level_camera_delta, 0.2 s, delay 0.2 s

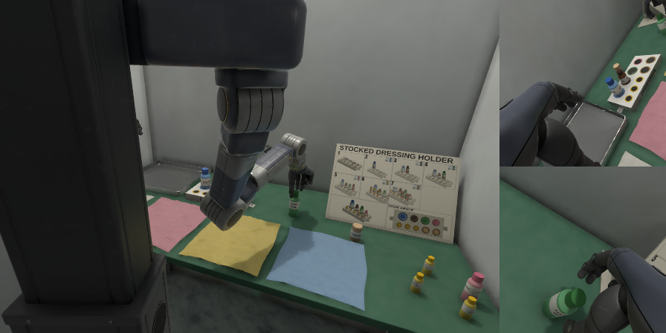R 188 432 880, 0 100 0, 52 0 85, 59, tips 15 9 125, 23 84 125, 6 84 126, -10 40 66, -21 39 60. L -450 253 913, 21 97 15, -78 26 -56, 96, tips 15 12 123, 21 -106 124, 4 -106 125, -13 -107 122, -28 -104 102. Base. Camera 541, 1 36 93, 100 -3 0

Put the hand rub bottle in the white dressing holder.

R500536500500500500501t500500500i500500500m500500500r500500500l500500500 L500500500
